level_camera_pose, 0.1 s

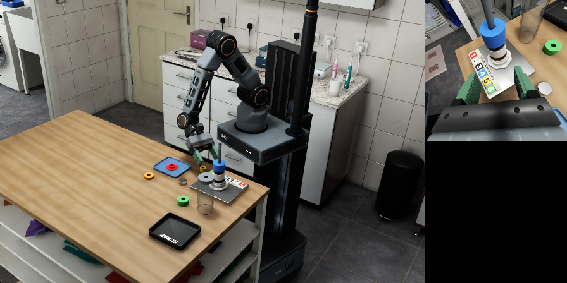R 6 909 1478, 45 50 -74, -85 1 -52, 64. Base. Camera 1001, 1 49 87, 100 -3 0
R502727620545550426415501448064 B500500500

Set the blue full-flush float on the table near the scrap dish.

R504720612546550427415501447064
